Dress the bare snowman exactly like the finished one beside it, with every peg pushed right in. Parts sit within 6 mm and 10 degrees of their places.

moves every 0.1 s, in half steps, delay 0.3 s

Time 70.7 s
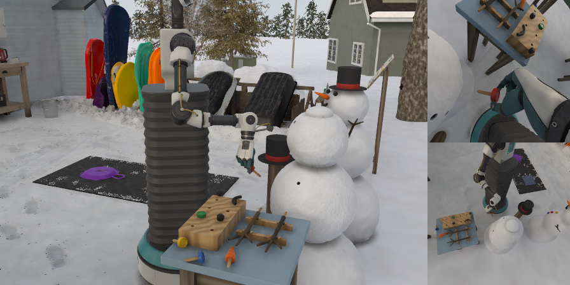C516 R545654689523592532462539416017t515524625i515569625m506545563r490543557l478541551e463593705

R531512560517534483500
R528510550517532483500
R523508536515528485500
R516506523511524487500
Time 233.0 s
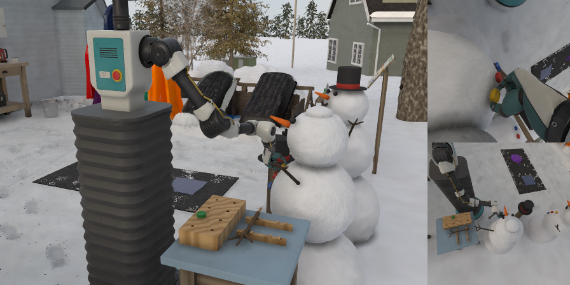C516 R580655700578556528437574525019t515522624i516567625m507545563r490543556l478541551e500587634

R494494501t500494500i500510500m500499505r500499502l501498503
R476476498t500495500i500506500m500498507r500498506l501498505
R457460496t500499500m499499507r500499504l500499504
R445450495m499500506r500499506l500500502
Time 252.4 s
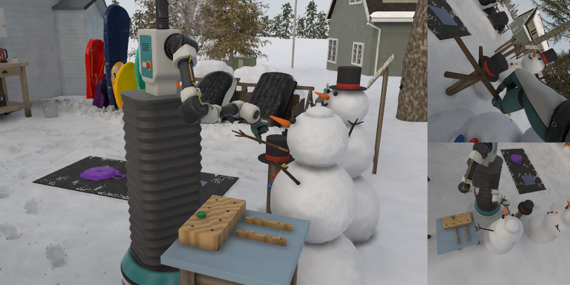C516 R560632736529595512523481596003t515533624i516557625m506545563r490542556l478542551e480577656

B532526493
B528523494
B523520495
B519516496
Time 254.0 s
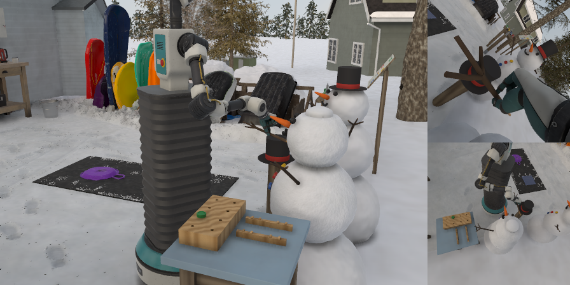C516 R576630761526596509546480586003t515533624i516557625m506545563r490542556l478542551e487582691

R566498494507540509500
R570498494507540509500
R572500494507540509500
R572500494507542509500
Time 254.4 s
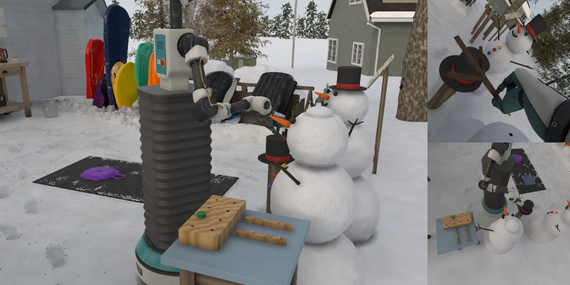C516 R586630760523597507567479572003t515533624i516557625m506545563r490542556l478542551e490588699

R572500492507542509500
R568500492507540509500
R563500491507540509500
R559500491507540509500
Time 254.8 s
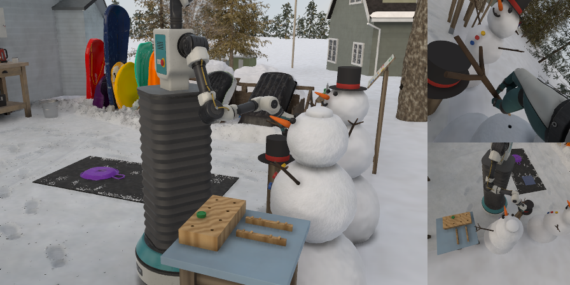C516 R602631758517598507587482547003t515533624i516557625m506545563r490542556l478542551e498592710

R555498491507540509500
R549498492507540507500
R543500492507540507500
R536502493505538510500
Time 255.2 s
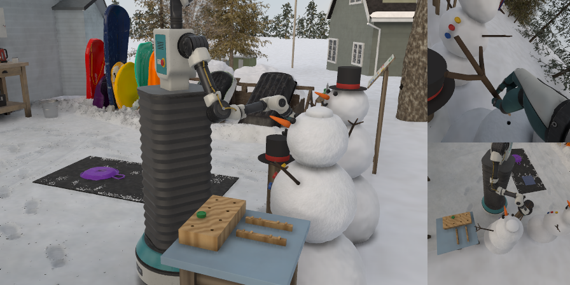C516 R612631756512599508596486524003t515533624i516557625m506545563r490542556l478542551e507593720

R528502494505536510500
R520500496505530508500
R512500497504524504500
R504498498502514502500
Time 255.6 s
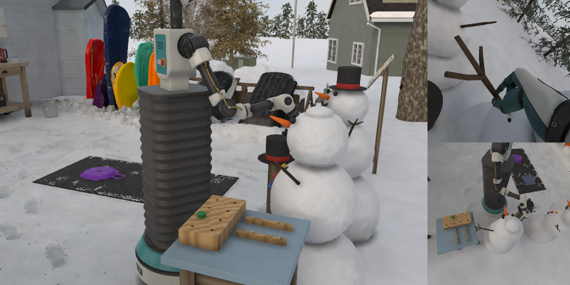C516 R619632754508599510600492499003t515533624i516557625m506545563r490542556l478542551e513592728

hold
hold
R498496502
hold
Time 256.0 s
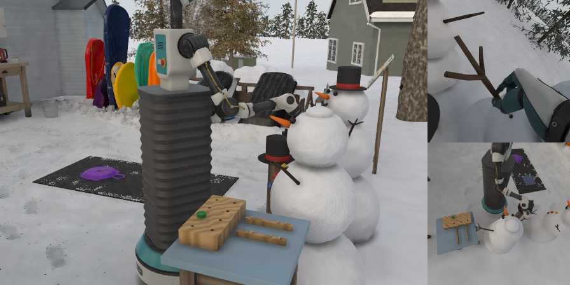C516 R621633753507599511599494487003t515533624i516557625m506545563r490542556l478542551e515592731

R498498500
R495500494498500502500t503517494i503485494r500501500
R495502490
R497502490
R497504490
R497504490
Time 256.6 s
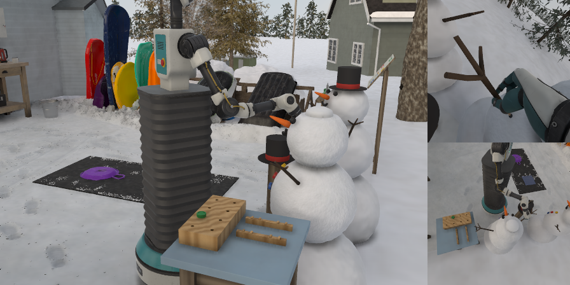C516 R621633752506599510599495487002t516533624i518557626m506545563r490543556l478542551e515591730

R497504490
R497504490
R497504492
R497504492
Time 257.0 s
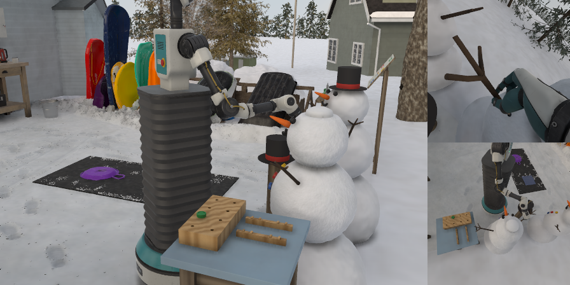C516 R621635750506599510599495487002t516534624i518557626m506545563r490543556l478542551e515591729

R497504492
R497504490
R497504490
R497504492
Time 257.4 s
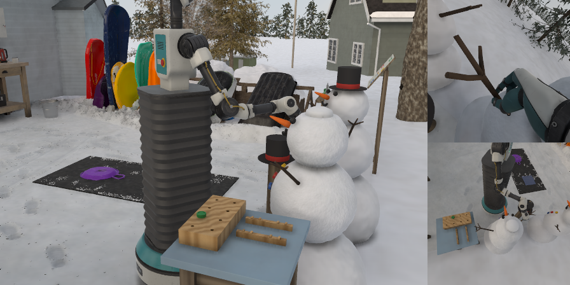C516 R621636749506599510599495487002t516534624i518557626m506545563r490543556l478542551e515591728

R497506492
R497506492
R497504490
R497504490
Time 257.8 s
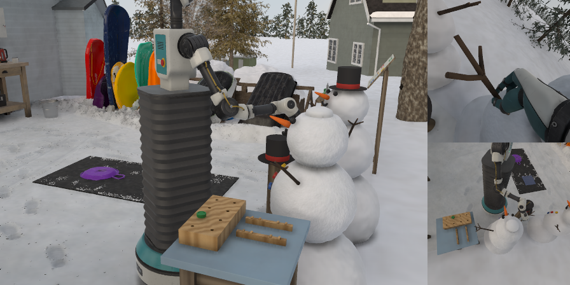C516 R620638747506599510599495487002t516534624i518557626m506545563r490543556l478542551e514591726

R497504490
R497504492
R499504492t504516495i501484494
R497504492
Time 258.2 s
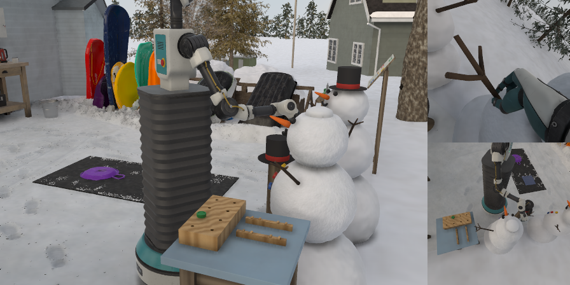C516 R620640745506599510599495487002t516534624i518557626m506545563r490543556l478542551e514591725

R497504490
R497506490
R497506490
R497506492
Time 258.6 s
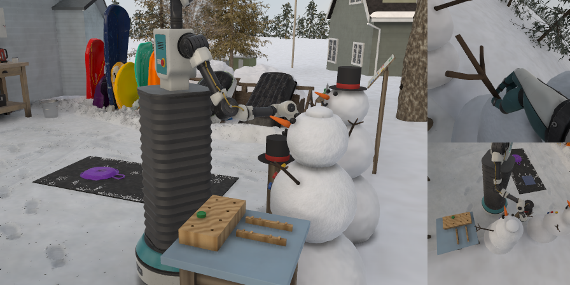C516 R620641743506599510599495487002t516533624i516557626m506545563r490543556l478542551e514591724

R497504492
R497504492
R495504490
R498496502
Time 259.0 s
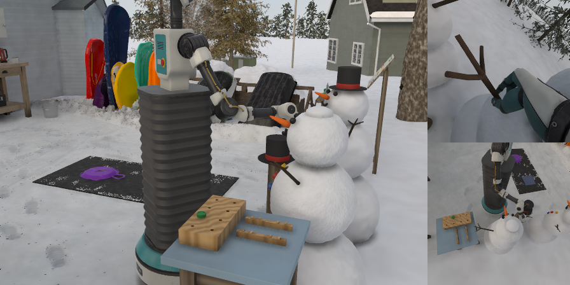C516 R620642741507599510599495487002t517533624i516557626m506545563r490543556l478542551e514591723

Rt500516494
hold
hold
hold
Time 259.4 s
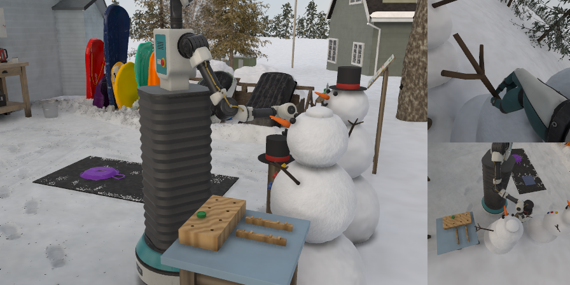C516 R620643741506599510599495487002t517534624i516558626m506545563r490543556l478542551e514591723

hold
R496498504500498502500
R497502506500496504500
R497504508
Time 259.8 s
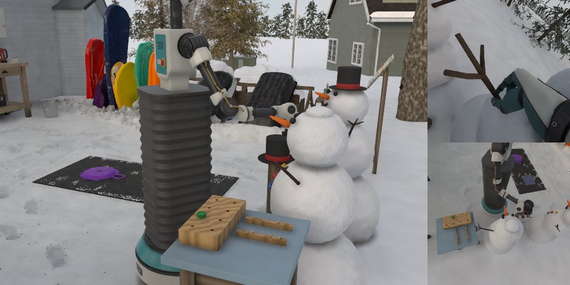C516 R620643741506599510599495487002t517534624i516558626m506545563r490543556l478542551e514591723

R499504508500498502500t501512496i502488495
Rt500504499i500496499
R498498504t500499500i500501500
Rt500497500i500503500
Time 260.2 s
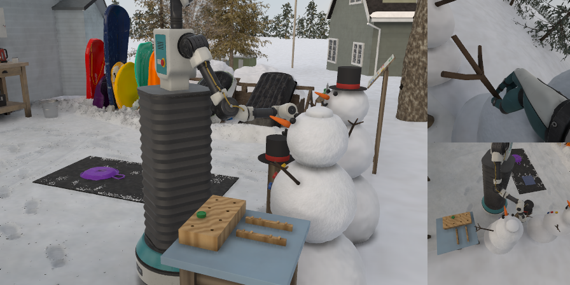C516 R620644742504599510599497489002t517534624i516558626m506545563r490543556l478542551e515591724

Rt501495500i500504500
Rt500490500i499511499m500498503r500499502l500498504
Rt499494500i499509499m500497505r500498506l500499503
Ri499506500m500499507r500499504l501498506
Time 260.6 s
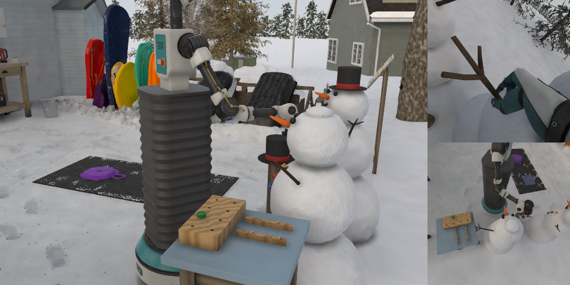C516 R620644743504599510599497489007t517530624i516561626m506545563r490543556l478542551e515591725

R498492498t499500500m500500506l501500503
R497470490m500501506r500500502l500500503
R496444480i500499500l500500502
R494432474r500500502
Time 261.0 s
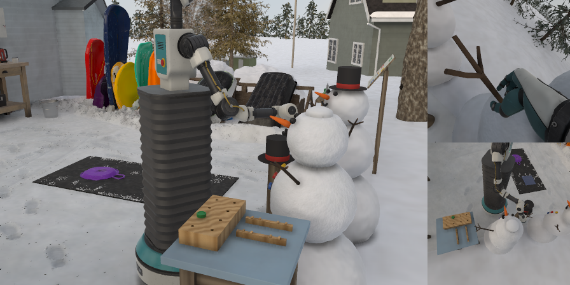C516 R620644743504599510599497489017t516524624i515570625m506543570r490541561l479540556e515591725

R494436474r500500502
R495458484r500500502l500500501
Rr500500502
hold
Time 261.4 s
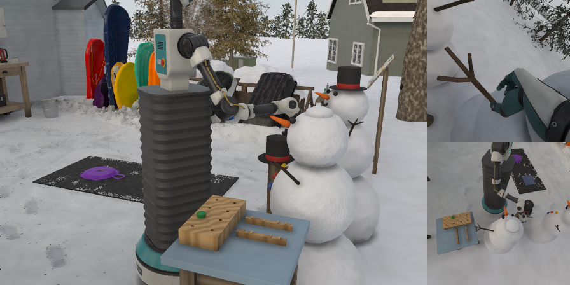C516 R619633738504599510599497489017t516524624i515570626m506543574r490541563l478540558e514588716

Rr500499501l501499501
Rr500499501
Rt499499500i500501500m500500501
Rt499491502i501510502m499501510
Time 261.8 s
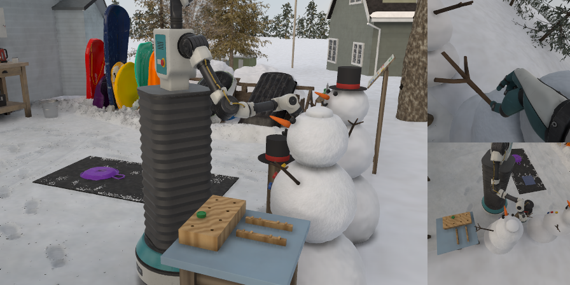C516 R619631737504599510599497489017t516524624i515570626m506543574r490541565l478540559e514587715

Rt499479502i503521502m498514534
Rt500470500i507529499m499543547
Rt501474498i504523497m500554538
Rt501483497i505515497m502546517
Rt500493498m502525502
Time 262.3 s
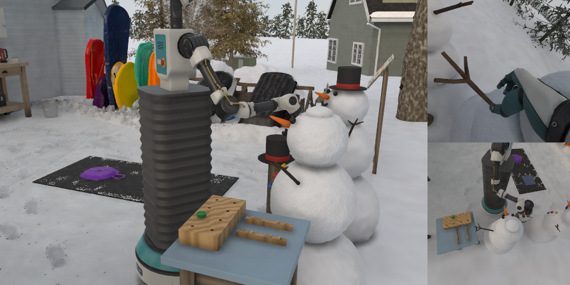C516 R619631737504599510599497489054t514505626i518591627m505557609r490540566l479539560e514587715

Rm501511499
Rm500505499
R489492507502504502500t500511501i501488501m500489500
R473486518511510507500m500488500
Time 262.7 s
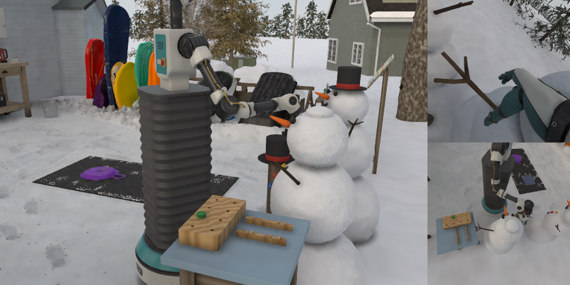C516 R619631737504599510599497489096t515488623i523606624m506604626r490540566l479539560e515587715

R456482530519516510500t500514501i500487500m500489500
R443482533525522514500t500512500i500489500m500489500
R439488533527526516500t500512500i500488500m500488500
R440496531528526518500t500512500i500488500m500488500
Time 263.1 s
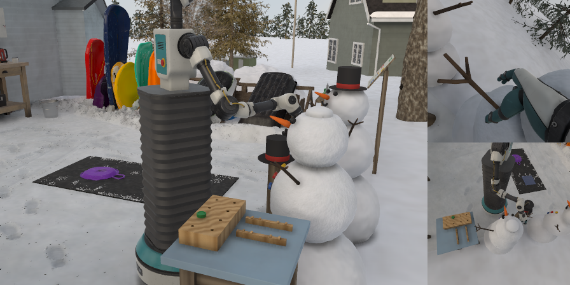C516 R616630740502599515599500485081t515498624i524594625m506595625r490540566l479539560e513588713

R446508529530526518500t500511500i500488500m500488500
R452518526530526518500t500510500i500488500m500488500
R460528524530526518500t500509500i500495500m500495500
R464536523530524518500t500503500i500496500m500495500
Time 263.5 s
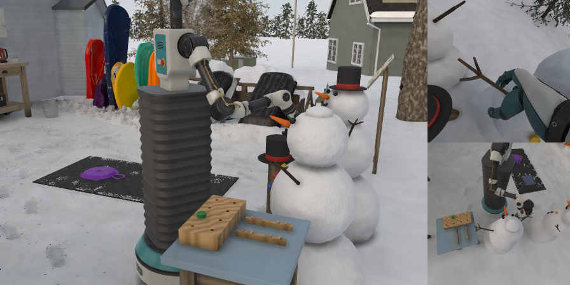C516 R605628746496595532594514470052t515513625i524579625m506581626r490540566l479539560e507588709

R468542521530524518500t500503500m500497500
R470546521532524519500t500502499m500497499
R473550518530524518500t500508498i499495499m500495498r500500498l500500498
R473552518530526518500t500501500i500499500m500499500r500500501l500501500
